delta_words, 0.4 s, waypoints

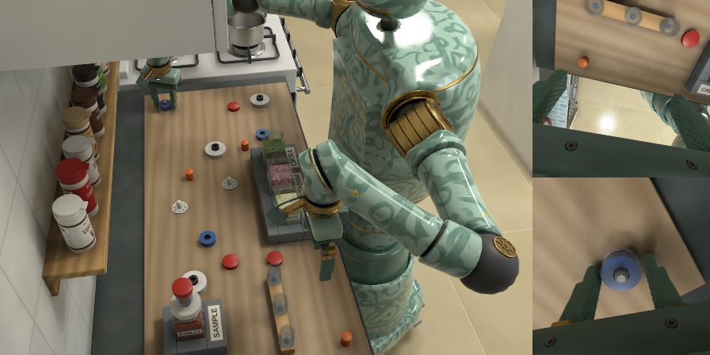R -313 1010 1312, 0 100 -1, -97 0 23, 46. L 94 797 598, 1 100 0, -18 0 98, 110. Base. Camera 1037, 0 71 70, 100 0 0

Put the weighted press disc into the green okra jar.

R right 1 up 13 away 1 L right 0 B500500500
